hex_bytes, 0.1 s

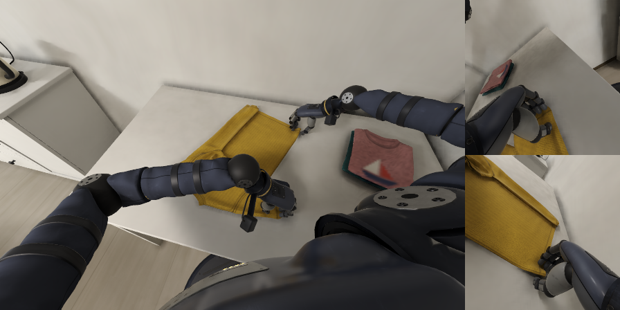R 270 518 498, 0 100 2, -78 -1 62, 25, tips 15 27 124, 21 67 125, 4 67 125, -12 68 122, -28 69 109. L 126 518 164, 0 100 0, -99 0 10, 26, tips 15 -26 124, 21 -67 125, 4 -67 125, -12 -68 122, -28 -70 109. Base. Head -22 54. Camera 534, 0 81 58, 100 0 0

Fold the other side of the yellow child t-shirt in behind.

7FE812800800800800D2A8008008008008008008018017F380080080080080080080280D801800800800CFD800800800800800800800800800800800800800800800800800800800800
